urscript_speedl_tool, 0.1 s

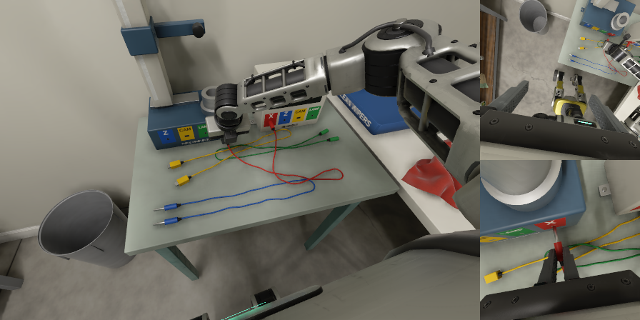R -41 461 443, -9 93 36, 97 0 24, 12. L -277 -91 168, 0 100 0, 95 0 31, 110. Base. Head -18 52. Camera 515, 0 79 62, 100 0 0

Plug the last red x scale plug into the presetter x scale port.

speedl(in_tool([0.033, 0.001, 0.014, 0.00, 0.00, 0.00]), a=5) # right
rq_move(255) # right
speedl(in_tool([0.000, 0.000, 0.000, 0.00, 0.00, 0.00]), a=5) # left
rq_move(0) # left
set_base([0.000, 0.000, 0.00])
set_head([0.00, 0.00])
